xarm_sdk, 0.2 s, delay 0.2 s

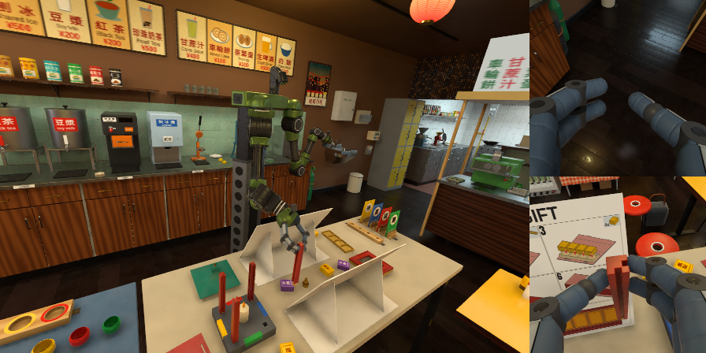R 519 -651 268, 67 -54 -51, -60 -80 4, 12, tips 0 -14 145, 12 15 146, -12 15 146. L 263 683 411, 9 82 -56, 99 -10 1, 20, tips 0 19 145, 12 -18 147, -12 -18 146. Base. Camera 706 -1282 722, -45 84 -31, 87 50 7
right.set_servo_cartesian([519.2, -651.2, 268.3, 175.4, -59.4, -33.2])
right.set_gripper_position(84)
right.move_thumb(0.0, -14.4, 144.8)
right.move_index(11.5, 15.0, 146.5)
right.move_middle(-11.5, 15.2, 146.1)
left.set_servo_cartesian([263.2, 683.5, 410.8, 179.5, -55.9, 84.6])
left.set_gripper_position(135)
left.move_thumb(0.0, 18.9, 145.4)
left.move_index(11.5, -18.3, 146.7)
left.move_middle(-11.5, -18.2, 146.2)
base.move(0.0, 0.0, 0.0)

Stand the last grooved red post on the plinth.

right.set_servo_cartesian([482.6, -756.8, 240.3, 175.1, -60.0, -30.7])
right.set_gripper_position(1)
right.move_thumb(0.0, -0.4, 139.8)
right.move_index(11.5, 0.3, 140.6)
right.move_middle(-11.5, 1.6, 141.1)
left.set_servo_cartesian([263.2, 683.2, 411.0, 179.6, -55.9, 84.5])
left.move_thumb(0.0, 18.9, 145.9)
left.move_index(11.5, -18.5, 146.5)
left.move_middle(-11.5, -18.1, 146.8)
